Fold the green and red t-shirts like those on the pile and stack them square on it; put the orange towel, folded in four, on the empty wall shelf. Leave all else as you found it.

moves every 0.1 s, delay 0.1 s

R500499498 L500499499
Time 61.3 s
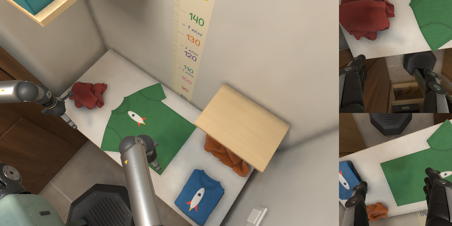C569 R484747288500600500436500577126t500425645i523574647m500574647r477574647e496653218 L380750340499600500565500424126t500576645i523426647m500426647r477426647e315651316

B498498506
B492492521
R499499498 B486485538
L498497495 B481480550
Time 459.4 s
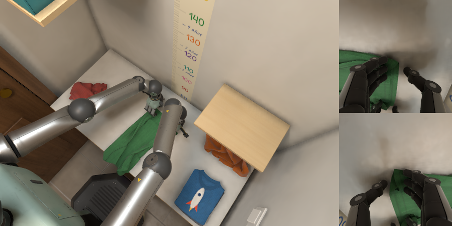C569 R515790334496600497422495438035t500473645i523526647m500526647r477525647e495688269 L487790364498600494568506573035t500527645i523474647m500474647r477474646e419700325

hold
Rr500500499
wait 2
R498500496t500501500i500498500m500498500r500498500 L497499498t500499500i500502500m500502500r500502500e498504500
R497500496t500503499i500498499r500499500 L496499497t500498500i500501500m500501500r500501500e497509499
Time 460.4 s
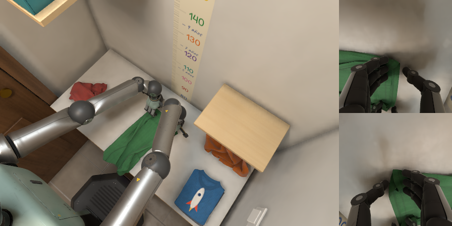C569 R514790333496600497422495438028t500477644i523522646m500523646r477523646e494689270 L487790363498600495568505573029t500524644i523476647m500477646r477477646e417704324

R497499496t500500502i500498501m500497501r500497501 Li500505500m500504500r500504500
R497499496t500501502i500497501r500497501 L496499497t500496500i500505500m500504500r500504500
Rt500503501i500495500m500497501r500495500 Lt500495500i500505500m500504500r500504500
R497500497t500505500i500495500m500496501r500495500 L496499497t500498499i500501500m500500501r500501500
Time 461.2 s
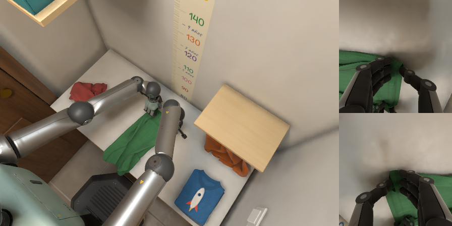C569 R513790332496600497422495438013t500484645i523514647m500515646r477515647e497688268 L485790362498600495568505573014t500517644i523485646m500485646r477484646e416707324

R498500497t500505500i500495500m500496500r500495500 L497499497t500497501i500505500m500503501r500504501
R498500497t500505500i500494500m500496500r500494500 L497499497t500496501i500505500m500503501r500504501
Rt500505500i500494500m500496501r500494500 Lt500496501i500506500m500504501r500505500
R499500498t500505500i500494500m500496501r500494500 L498499498t500495500i500505500m500505500r500506500
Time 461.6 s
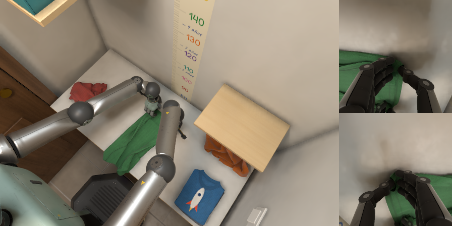C569 R512790331496600497422495438003t500489645i523508647m500511646r477510647e498687267 L484790361498600495568505573008t500514645i523490647m500489646r477489647e415707324

Rt500505500i500494500m500495500r500494500 Lt500494500i500506500m500505500r500506500
Rt500506499i500495499m500494499r500493499 Lt500494500i500506500m500506500r500506500
Rt500503499i500498499m500497499r500498499 Lt500494499i500506499r500506499
Rt500508497i500497499m500495498r500496498 Lt500495499i500505499m500502499
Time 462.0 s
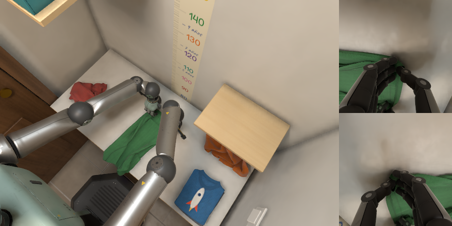C569 R512789331496600497422495438000t500491646i523502647m500509648r477504648e499687267 L484790361498600495568505573000t500510646i523495647m500492647r477495647e415708324

Rt500511495i500496498m500492497r500495498 Lt500493497i500504498m500505498
Rt500513494i500495498m500491497r500494498 Lt500489495i500505497m500507497r500503498
Lt500487494i500506497m500509497r500504498
hold
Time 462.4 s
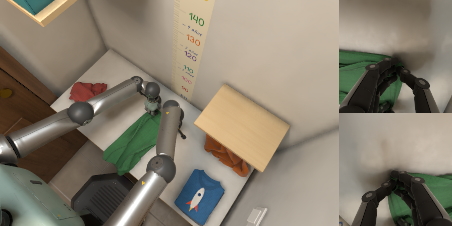C569 R512789331496600497422495438000t500492646i523498645m500510647r477500646e499687267 L484790361498600495568505573000t500509646i523499646m500491648r477500646e415707324

Rr500499499
hold
hold
hold
R500499500503499498500 L499498499502500497500
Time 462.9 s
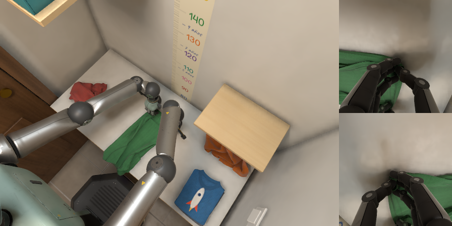C569 R512789331496600497422495438000t500492646i523497645m500510647r477498645e499687267 L484789361498600495568505573000t500508646i523503645m500491648r477503645e415707324

R500497502506498496500 L500496500504500494500
R501494505509497494500 L501494502507500491500
R501492508512497492500 L502492503508500489500m500510496
R501491510512496492500 L503492504508500490500
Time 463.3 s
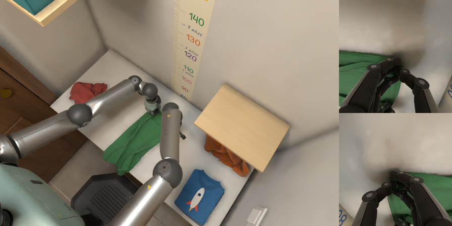C569 R513789333501600504424504435000t500493646i523496645m500510648r477498644e505685262 L485788362506600501568495573000t500508646i523503644m500490648r477503644e411715324

R501492511510496493500 L505493505507500491500
R503495513508496493500 L506495507506500492500
R504497513508495494500 L507496508506500492500
R503498511506496495500 L506497507505500494500
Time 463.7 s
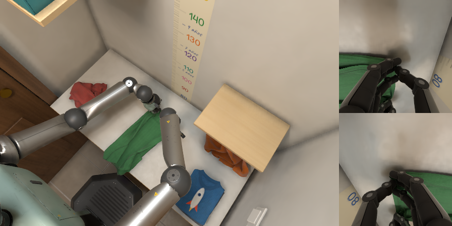C569 R514786338512597520429522433000t500494645i523496645m500511648r477498644e510683257 L488786365520597512566478571000t500507646i523503644m500490648r477503644e403724324

R502498507504498496500 L504497504504500496500
R498494501503498498500 L499495499502500497500
R494490496 L495490495
R491485492 L491484491499500499500
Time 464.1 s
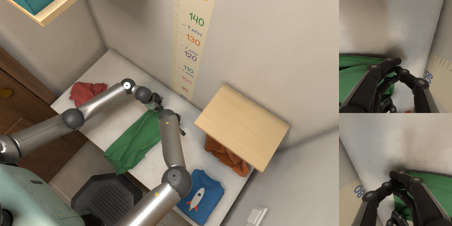C569 R515785342516595527434531431000t500494645i523496645m500511648r477498644e512682256 L490785367526595517565469570000t500507646i523503644m500490648r477503644e399727324

R488481490501500501500 L488481488499500499500e501509491
R487478489e507486493 L487479487499500499500e505511484
R487480489 L487480488499500499500e511509479
R490484492 L490483491e514505480
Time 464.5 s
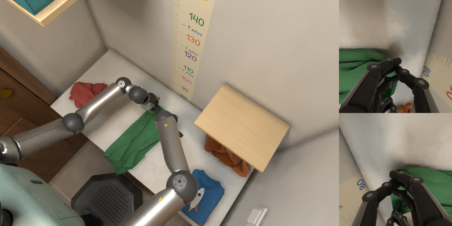C569 R510777338516595528434531432000t500494645i523496645m500511648r477498644e515677252 L486777363528595516564469570000t500507646i523503644m500490648r477503644e399732320

R492488494 L492489494499500500500e513503482
R496493496 L495494496
hold
hold
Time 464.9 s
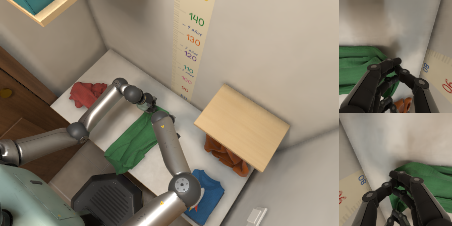C569 R507772336515595528434531432000t500494645i523496645m500511648r477498644e517673251 L483772360529594515564469570000t500507645i523503644m500490648r477503644e404734311

hold
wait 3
L498497499
hold
L499498498
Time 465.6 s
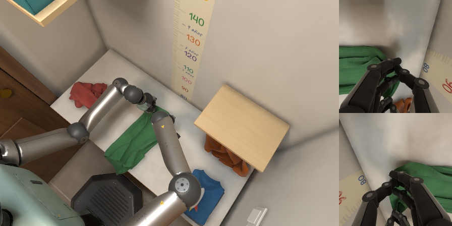C569 R507772336515595528434531432000t500494645i523496645m500511648r477498644e517674251 L483772361529594515564469570000t500507645i523503644m500490648r477503644e404734311

hold
hold
hold
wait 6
Le499505495
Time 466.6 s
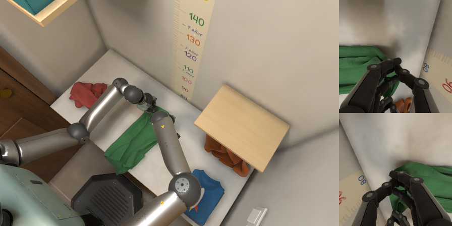C569 R507772336515595528434531432000t500494645i523496645m500511648r477498644e517674251 L483772360529594515564469570000t500507645i523503644m500490648r477503644e405734311

L498498499e498509488
Le496510488
Le495509491
L498499499e494509493
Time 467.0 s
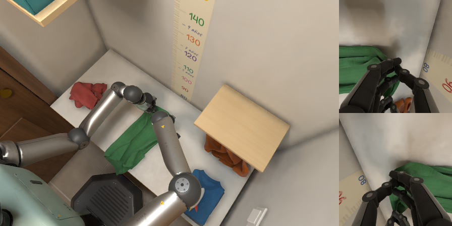C569 R507772336515595528434531432000t500494645i523496645m500511648r477498644e517673251 L483772360529595515564469570000t500507645i523503644m500490648r477503644e404737306

Le494508494
R499499500 Le494507495
Le494506496
Le494505496
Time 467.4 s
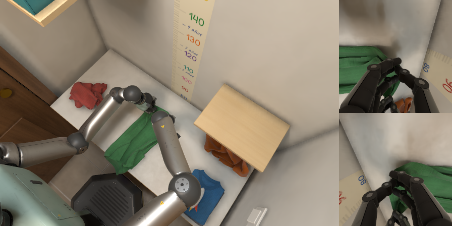C569 R507772336515595528434531432000t500494645i523496645m500511648r477498644e517674251 L483772360529595515564469570000t500507645i523503644m500490648r477503644e402741301

hold
Le495504498
hold
Le496504498
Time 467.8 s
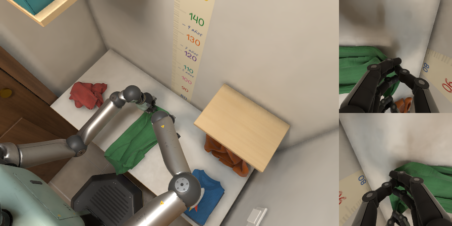C569 R507772336515595528434531432000t500494645i523496645m500511648r477498644e517674251 L483772360529595515564469570000t500507645i523503644m500490648r477503644e400743299

L499498499
R499497499 L499497498
R499491499501500500500 L499492499
R498485500 L498486499501500499500
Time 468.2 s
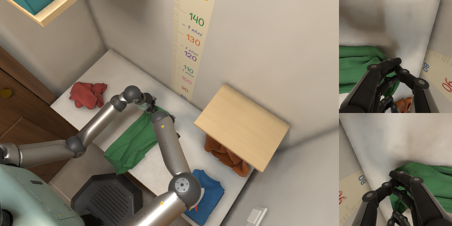C569 R507772336515595528434531432000t500494645i523496645m500511648r477498644e517673251 L483771360529594515564469570000t500507645i523503644m500490648r477503644e399745298

R497478500501500499500 L497479499
R496475499 L496477498501500499500
R496478499501500499500 L496478498
R495481499 L495481497501499500500
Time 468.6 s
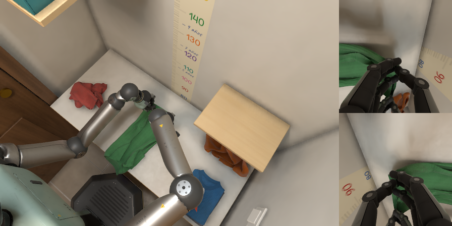C569 R506762336516594530434533432000t500494645i523496645m500511648r477498644e518669249 L482763360530594517564467570000t500507645i523503644m500490648r477503644e401744297

R493483496499500500500 L493483495500499501500
R490484492498500501500 L490485492499500502500e502499500
R486485488498500502500 L487485488498500502500e499501499
R483486485498500503500 L484487484498500503500e496503498
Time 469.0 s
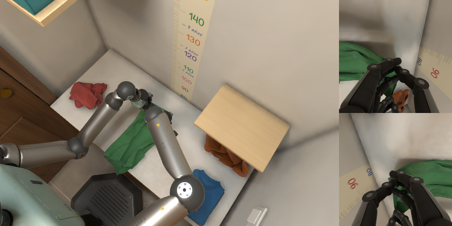C569 R503756333515595529434532432000t500494645i523496645m500511648r477498644e518665249 L479756357528594517564469570000t500507645i523503644m500490648r477503644e402743297

R481488481498500502500 L482489480498500503500e493505497
R480492480497500502500 L481492480498501503500e492506496
R483495483 L484494483e493505498
R488497488499500501500 L488497488499500501500
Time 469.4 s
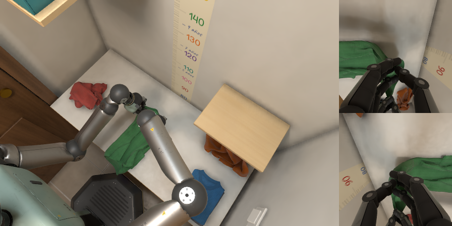C569 R495751326512596526433527431000t500494645i523496645m500511648r477498644e519662246 L471751349525596514565473571000t500507645i523503644m500490648r477503644e399746295

R494498494 L494499494
L498499498
hold
hold
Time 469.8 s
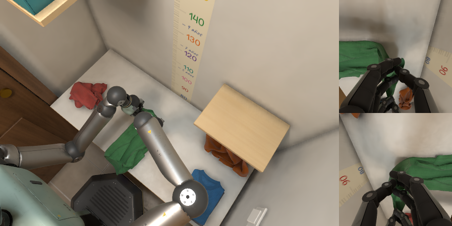C569 R493751324512596525433526431000t500494645i523496645m500511648r477498644e520661245 L469751347524596513565474571000t500507645i523503644m500490648r477503644e397747294

hold
hold
L499500500
hold
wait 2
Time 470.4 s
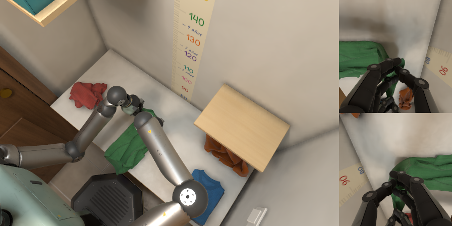C569 R493751324512596525433526431000t500494645i523496645m500511648r477498644e520661245 L469751347524596513565474571000t500507645i523503644m500490648r477503644e397747294

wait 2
Le497499508
Le495499512
Le496499509
L500499499500500500500
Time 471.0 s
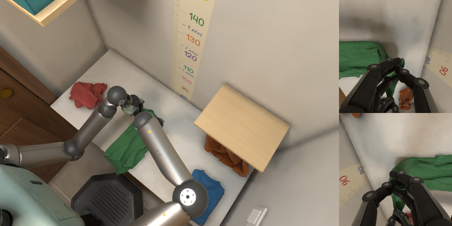C569 R493751324512596525433526431000t500494645i523496645m500511648r477498644e520661245 L469751347524596513565474571000t500507645i523503644m500490648r477503644e396748296

hold
hold
hold
B499500500
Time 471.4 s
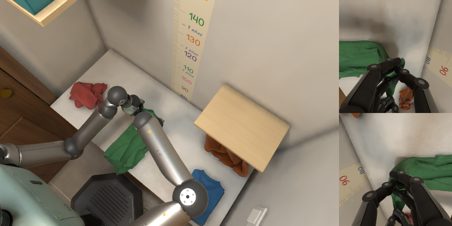C569 R493751324512596525433526431000t500494645i523496645m500511648r477498644e520661245 L469751347524596513565474571000t500507645i523503644m500490648r477503644e395747297

B490501500
B476502500
L496497497 B462503501
B451504501
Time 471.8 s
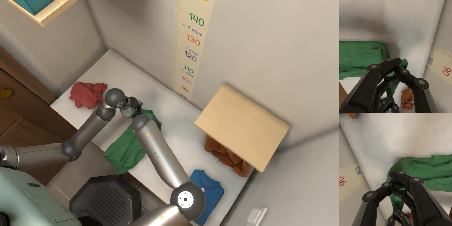C569 R489752320511596525433526431000t500494645i523496645m500511648r477498644e516661242 L465752343524596513565475571000t500507645i523503644m500490648r477503644e392748293

B445505501
B445505501
B451504501
B461503501
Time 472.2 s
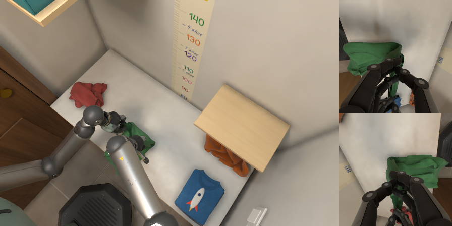C569 R471750301512596526433527430000t500494645i523496645m500511648r477498644e500661225 L447751325524596514565474571000t500507645i523503644m500490648r477503644e375748276

B475502501
B489501500
hold
hold
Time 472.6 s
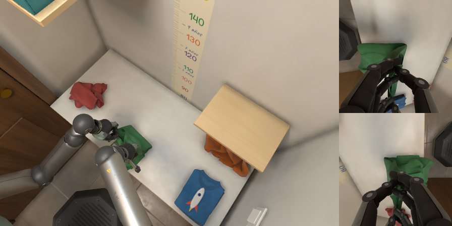C569 R464751295512596525433527430000t500494645i523496645m500511648r477498644e492662217 L441751318524596514565474571000t500507645i523503644m500490648r477503644e367747268

hold
hold
R497497497500500500500
hold
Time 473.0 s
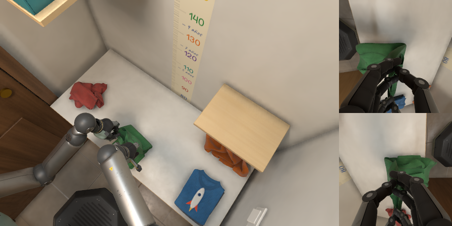C569 R465751295512596525433526430000t500494645i523496645m500511648r477498644e492661217 L441751319524596513565474571000t500507645i523503644m500490648r477503644e367748268

hold
R500500500
hold
hold
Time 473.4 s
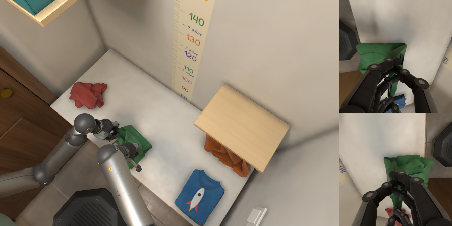C569 R465751295511596525433526430000t500494645i523496645m500511648r477498644e492661217 L441752319524596513565474571000t500507645i523503644m500490648r477503644e367747268

R496501496501500499500 L496502496501500499500
R493505493503500498500 L492505493503500498500e491508489
R489510490504500496500 L489509489504500496500e485513482
R487512487505501495500 L487512487505500495500e479515481
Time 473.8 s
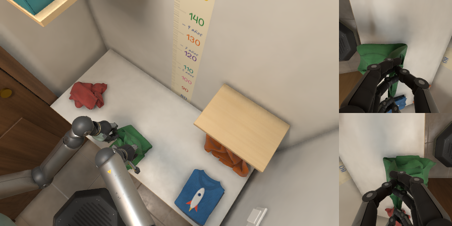C569 R463753293513595528434529431000t500494645i523496645m500511648r477498644e493662216 L439753317526595516564470571000t500507645i523503644m500490648r477503644e365749265

R485513487505501495500 L486513487505500495500e474515483
R486514487505500495500 L486513487505500495500e472513485
R487515487505500495500 L487515487505500495500e472512483
R488515488506501495500 L488515487505499495500e472511482
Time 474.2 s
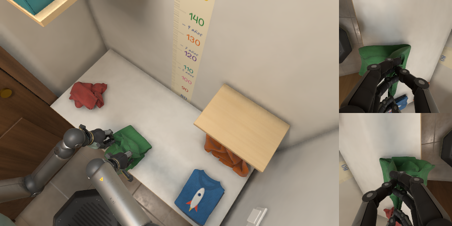C569 R458759288521591535436540434000t500494645i523496645m500511648r477498644e492665217 L434759311533591523562460568000t500507645i523503644m500490648r477503644e354756257

R488516488506501495500 L488515487505499495500
R488516488505500495500 L488515488505500495500
R488517488505500495500 L488516488506500495500
R489516489506501495500 L490516489506500494500
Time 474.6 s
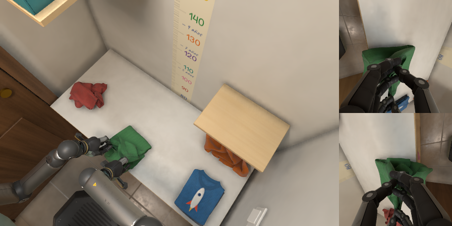C569 R453766283528586542439550438000t500494645i523496645m500511648r477498644e490670221 L429766306540586531558450565000t500507645i523503644m500490648r477503644e339760251

R489517488506501495500 L490516489505500494500
R489517489505500495500e483508519 L491516488505500494500
R490518489505500494500e477503527 L492516488506500494500
R490518490506501494500e471505529 L492517488505500494500
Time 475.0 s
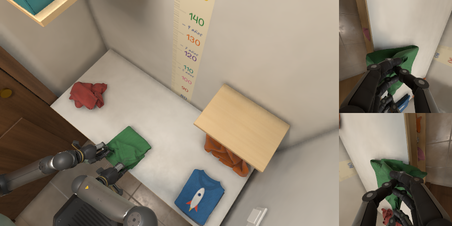C569 R449774279535580549443559443000t500494645i523496645m500511648r477498644e485676227 L425774301547580538553440560000t500507645i523503644m500490648r477503644e318760258

R491517491505501495500e470507526 L493517489504501495500e472466562
R493516490505500495500e469509524 L494517489504501496500e488469555
R494514491504500496500e471510520 L495515490504500496500e500474542
R495511493503501497500e475509515 L494512491503500497500e506479530
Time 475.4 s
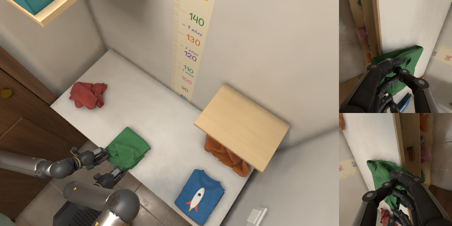C569 R445781275541573555448568449000t500494645i523496645m500511648r477498644e471679239 L422781298553573544548432555000t500507645i523503644m500490648r477503644e304744287

R496507495502501498500e483507510 L494508494502500498500e506487518
R498502497501500499500 L497503497
L500500497500500500500
hold
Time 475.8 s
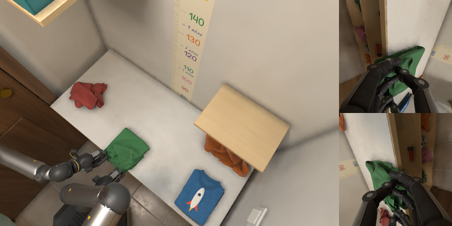C569 R444784274543570557449571451000t500494645i523496645m500511648r477498644e463682244 L420784297555570546546429554000t500507645i523503644m500490648r477503644e305738296

hold
hold
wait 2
L501499497
hold
